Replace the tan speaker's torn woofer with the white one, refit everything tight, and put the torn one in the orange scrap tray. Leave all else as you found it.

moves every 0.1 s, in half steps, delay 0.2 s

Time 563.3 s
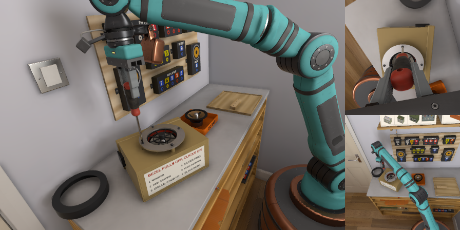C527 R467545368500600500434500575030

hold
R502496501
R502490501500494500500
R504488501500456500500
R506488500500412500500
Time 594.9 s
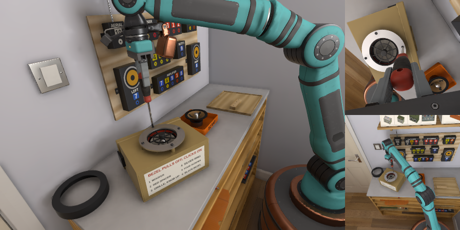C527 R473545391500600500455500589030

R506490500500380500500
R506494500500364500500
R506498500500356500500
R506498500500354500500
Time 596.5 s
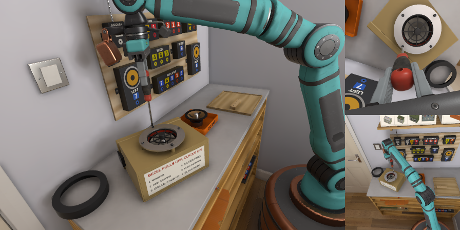C527 R474544392500600500508500400030

R504508501500520500500
R502504501500580500500
R503502499500618500500
R501502498500638500500
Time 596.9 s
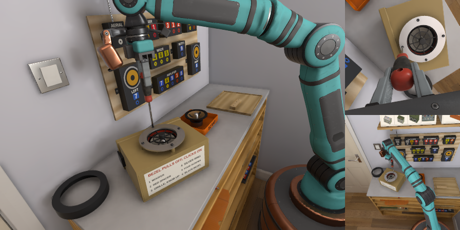C527 R474545392500600500545500410030

R503502499500644500500
R501502498500646500500
R501502498500648500500
R501502498500648500500
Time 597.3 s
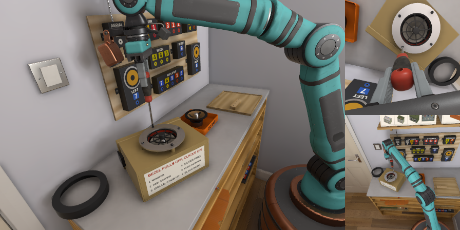C527 R474545392500600500479500402030

R501502498500648500500
R500502500500648500500
R500502500500648500500
R498502499501648498500
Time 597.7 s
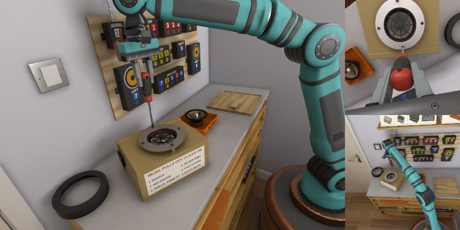C527 R474545391500600499410500456030

R500502500501648498500
R499502502500648500500
R499502502500648500500
R501502503500640500500
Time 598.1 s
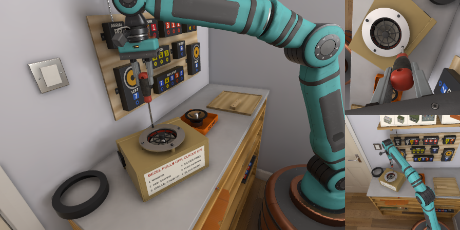C527 R474545391500600500403500525030

R499502502500604500500
hold
hold
R502502501500510500500
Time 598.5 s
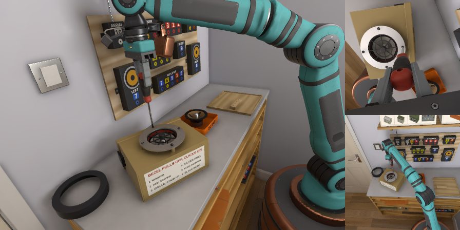C527 R473545391500600500449500586030

hold
hold
R504496501
R504490501500494500500
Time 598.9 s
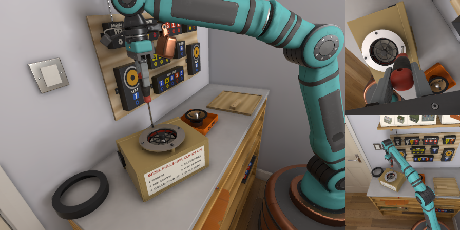C527 R473545391500600500455500589030

R504488501500458500500
R504488500500414500500
R504490500500380500500
R506494500500362500500
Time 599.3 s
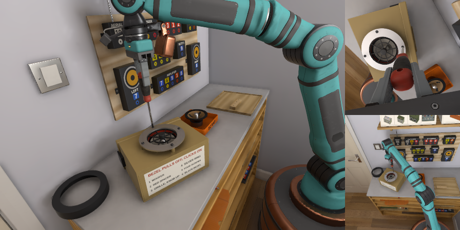C527 R473544391500600500439500579030

R506496500500356500500
R506496500499356502500
R506496500499356502500
R506498502499354502500
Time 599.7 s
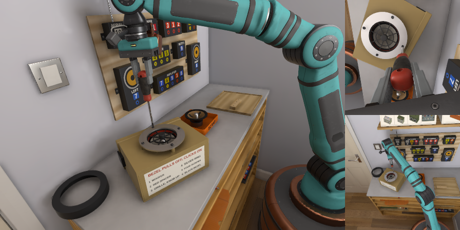C527 R473544391501600500403500524030

R506498502500354500500
R505498504500354500500
R505496504500354500500
R505496504500354500500
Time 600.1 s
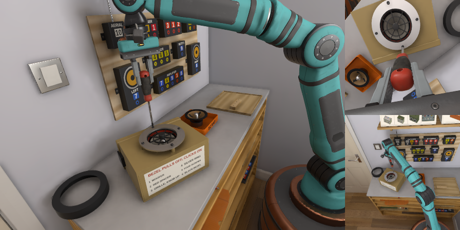C527 R474544391500600500415500448030

R503496503499354502500
R503498503499354502500
R503498503500354500500
R503498503500362500500
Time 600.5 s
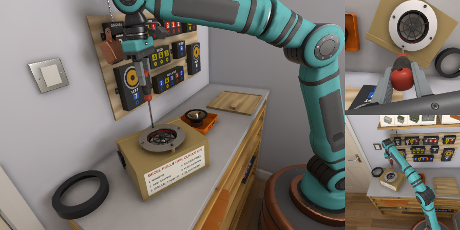C527 R474544392500600500479500402030

R501504503500400500500
R502510501498450499500
R504508501498522499500
R504506501500580500500
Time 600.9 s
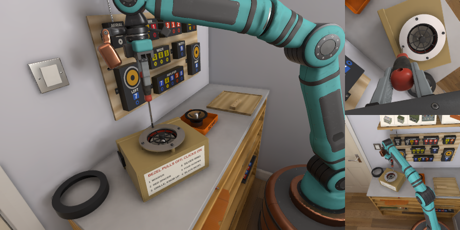C527 R474545392500600500545500411030

R504504500500620500500
R503504499501640498500
R501504498501648498500
R501504498501650498500
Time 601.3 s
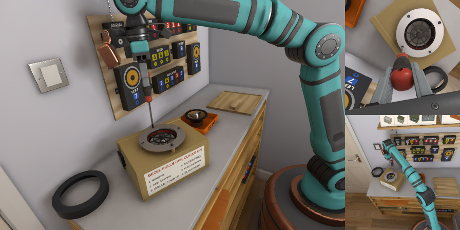C527 R474545392500600499507499400030

R501504498501650498500
R501504498501650498500
R501504498501650498500
R501504498501650498500
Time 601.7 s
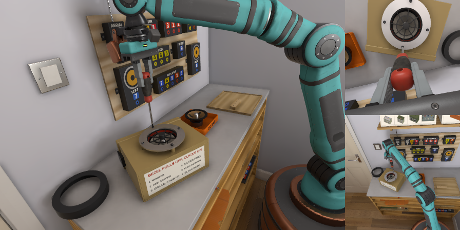C527 R474545392500600499433499426030

R500504500501650498500
R500504500501652498500
R500504500501632498500
R500504500500590500500
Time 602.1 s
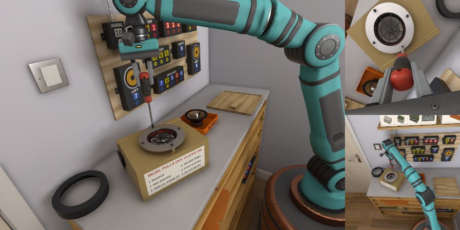C527 R474545391500600499400500497030

hold
hold
R502504501500512500500
hold
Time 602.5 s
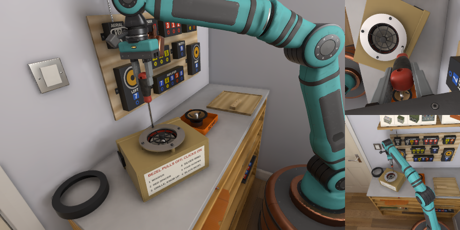C527 R474545391500600500409500542030

hold
hold
R502500501500494500500
R502496501500484500500
R502488501500482500500
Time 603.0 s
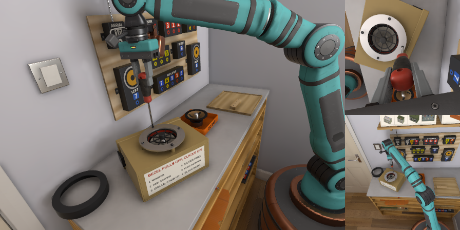C527 R473545391500600500410500543030

R504480501500480500500
R506474502499448502500
R508476501499408502500
R510482495500374500500
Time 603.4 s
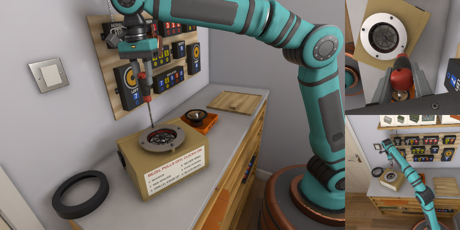C527 R473544391500600500407500536030

R513486488500360500500
R520490476500352500500
R527490465499348502500
R533492455499344502500
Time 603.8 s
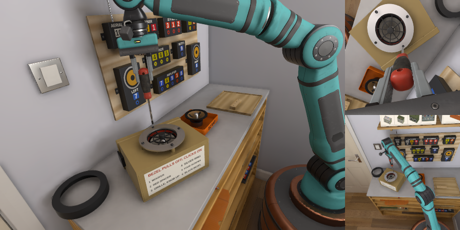C527 R474541390501600500405501469030

R538494448499344502500
R540496441500342500500
R544496438500342500500
R545496436500342500500
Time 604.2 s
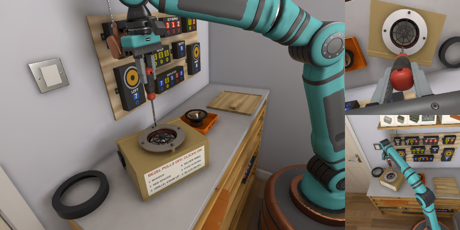C527 R479541383500600500461500408030

R543498435498344499500
R541498439498344499500
R537500444498342499500
R530502452500342500500
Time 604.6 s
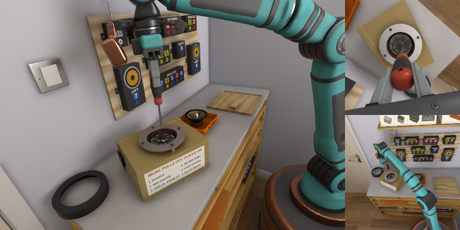C527 R485541374500600501535501406030

R524504460500342500500
R517504472500344500500
R511506483500348500500
R506506491500350500500
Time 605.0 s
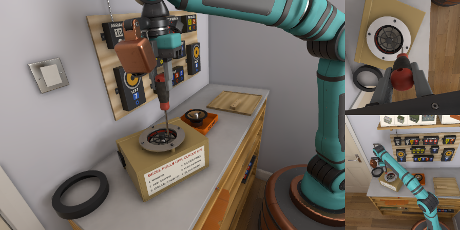C527 R490542365500600501597501476030

R503506497500350500500
R503508499500378500500
R503512499501424498500
R502512501501492498500
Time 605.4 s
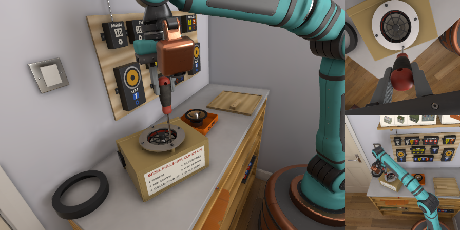C527 R491543363499600500588501547030

R504508501501560498500
R503504503500608500500
R506504502500636500500
R504504501500646500500
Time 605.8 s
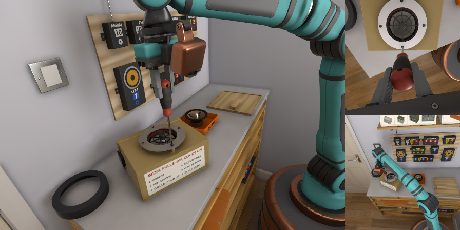C527 R491545363500600500577500564030

R504504501500650500500
R504504501502652501500
R504504500502652501500
R504504500502652501500
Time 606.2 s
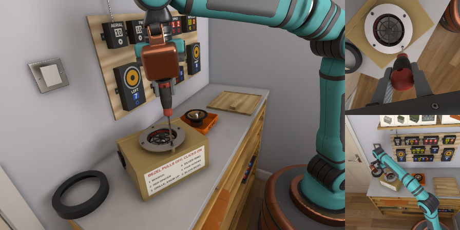C527 R491545363500600500600500494030

R504504500502652501500
R504504500502652501500
R504504500502654501500
R504504500502654501500
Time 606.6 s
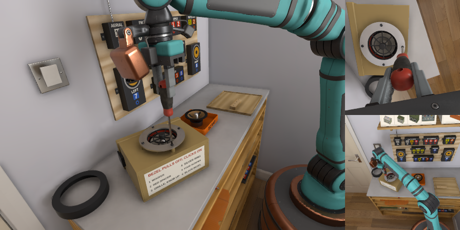C527 R491545363501600500563500423030

R503504499502652501500
R503504499500652500500
R501504498501652498500
R500504500501652498500
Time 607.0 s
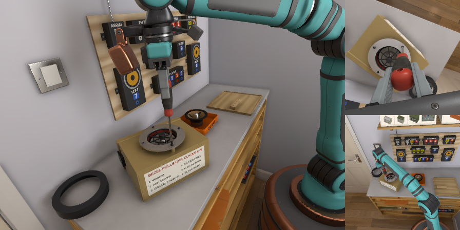C527 R492545363500600500486500401030

R500504500501652498500
R500504500503652499500
R500504500502652501500
R500504500503652499500
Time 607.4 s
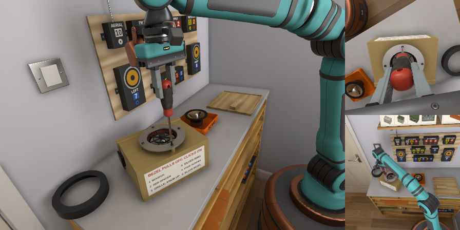C527 R491545362500600499418500443030

R499504502500652500500
R499504502500654500500
R501504503500652500500
R501502503500624500500
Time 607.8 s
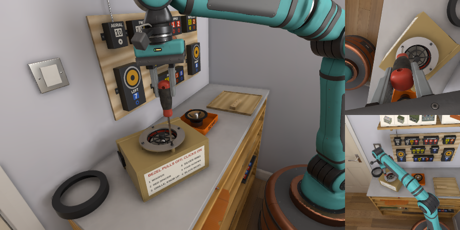C527 R491545362500600500402500522030

R501502503500580500500
hold
hold
hold
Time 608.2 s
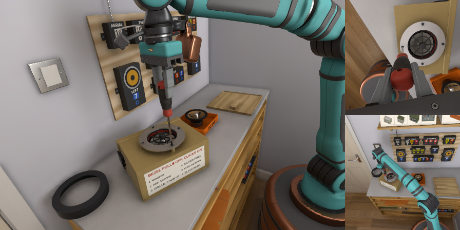C527 R491545362500600500441500581030

hold
hold
R502496501
R502490501500494500500
R502488501500454500500
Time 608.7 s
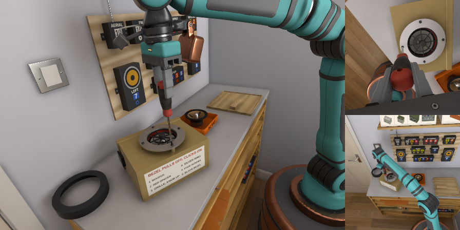C527 R491545362500600500445500583030

R504488500500410500500
R506490500500376500500
R506494500500360500500
R506496500499352502500
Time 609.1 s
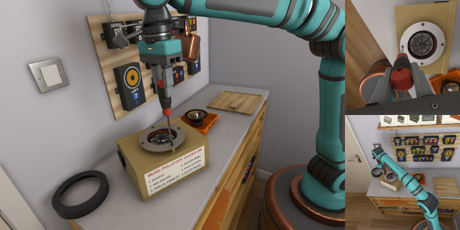C527 R490544362500600500429500571030

R506496500499350502500
R506496500499350502500
R506496502500350500500
R506498502500350500500
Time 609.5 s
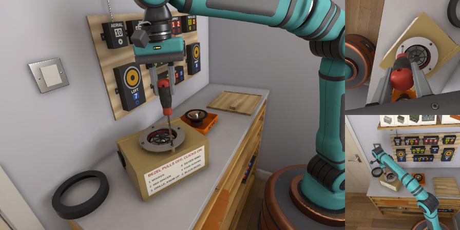C527 R491544362500600500400500500030

R505498504500350500500
R505496504499350502500
R505496504499350502500
R503496503499350502500
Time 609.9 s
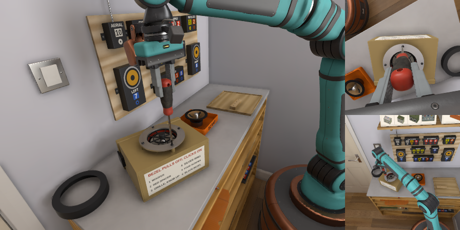C527 R491544362501600500432501426030

R503498503500350500500
R501498503500350500500
R501498503500350500500
R501496503498350499500
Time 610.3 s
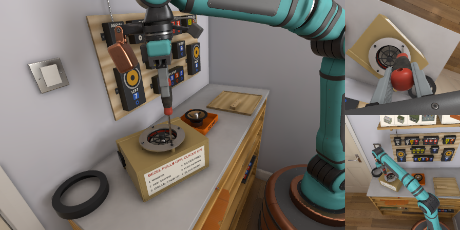C527 R491544363500600500508500400030

R501496503498350499500
R501496503500350500500
R501498503500348500500
R501498503500348500500
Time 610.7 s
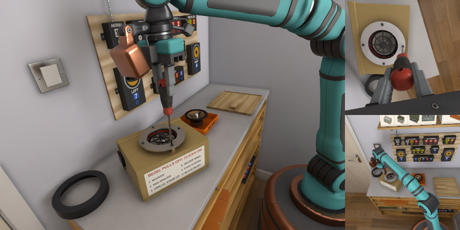C527 R491544363500600500579500438030

R499498502500350500500
R500498500500356500500
R500502500500392500500
R502508501500440500500
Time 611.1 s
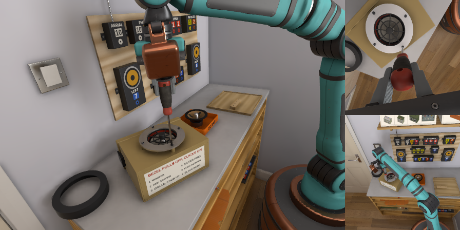C527 R491544363500600500599500517030

R504508501500512500500
R504506501500576500500
R504502501500620500500
R504502501500642500500
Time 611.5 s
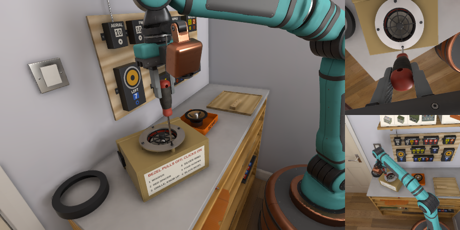C527 R491545363500600500586500552030

R504502501500648500500
R506504500502652501500
R506504500502652501500
R504502500502652501500
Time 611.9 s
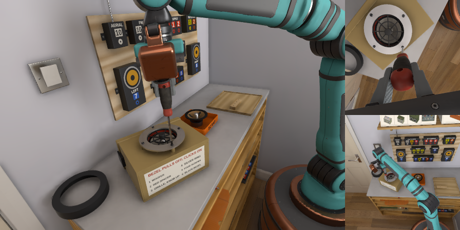C527 R491545363501600500600499490030

R504502500500652500500
R504502500500654500500
R504504500502654501500
R503504499502654501500
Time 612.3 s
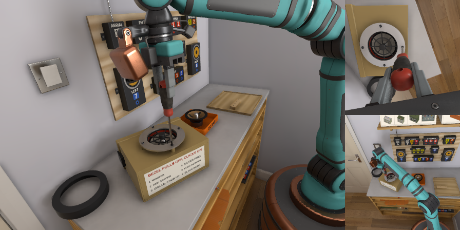C527 R491545363501600500561499420030

R503504499503652499500
R501504498503652499500
R501504498503652499500
R501504498502652501500
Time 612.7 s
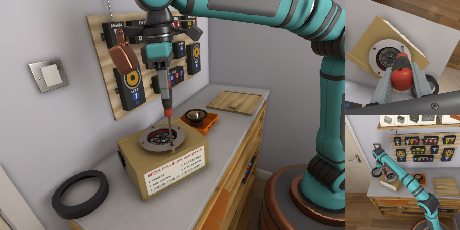C527 R491545363500600499482500402030

R503504499502654501500
R500504500500654500500
R500504500500654500500
R499504502501652498500
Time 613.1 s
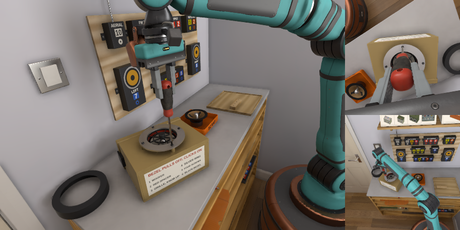C527 R491545362500600500415500447030

R499504502501652498500
R499504502501652498500
R501502503501650498500
R501502503500616500500
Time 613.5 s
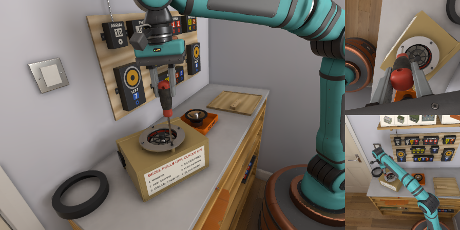C527 R491545362500600499404500526030

R502502501500572500500
hold
hold
hold
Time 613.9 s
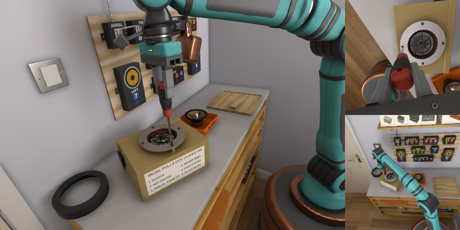C527 R491545362500600500442500582030

R504502501500502500500
hold
R504496501
R502490501500498500500
R504488501500464500500
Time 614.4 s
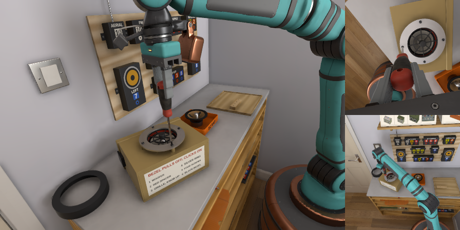C527 R491545362500600500445500583030

R504488500500418500500
R506490500500380500500
R506494500500360500500
R506496500500354500500
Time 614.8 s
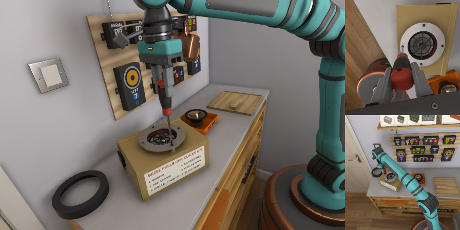C527 R491544362500600500420500560030

R506496500499352502500
R506496500499350502500
R506496502499350502500
R506496502500350500500
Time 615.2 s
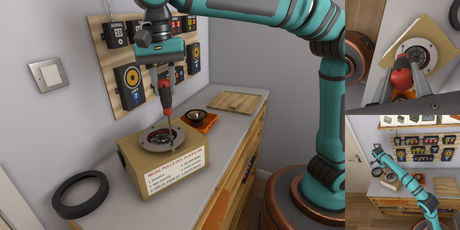C527 R491544362501600500400501494030

R505498504500350500500
R505498504500350500500
R505498504499350502500
R503496503499350502500
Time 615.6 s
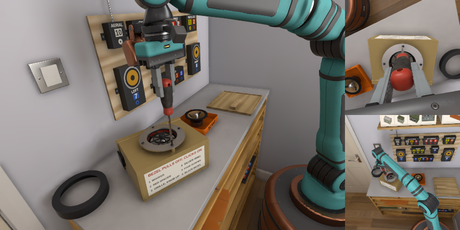C527 R491544362501600500437501422030

R503496503499350502500
R501496503500350500500
R501498503500350500500
R500498504500350500500
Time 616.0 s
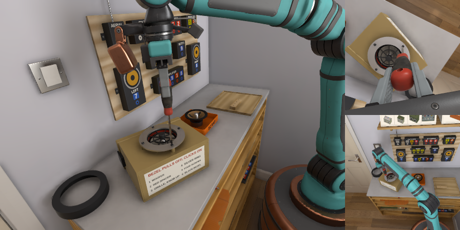C527 R491544363500600500514500401030

R500498504498350499500
R501496503498350499500
R501496503500348500500
R500496500500348500500
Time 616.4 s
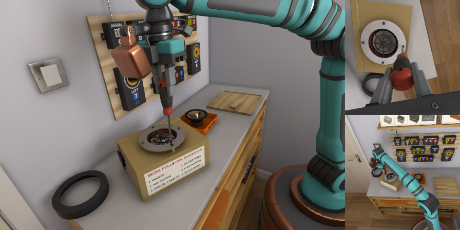C527 R491544363500600500582500443030

R500496500500350500500
R500498500500352500500
R502502501500382500500
R502508501
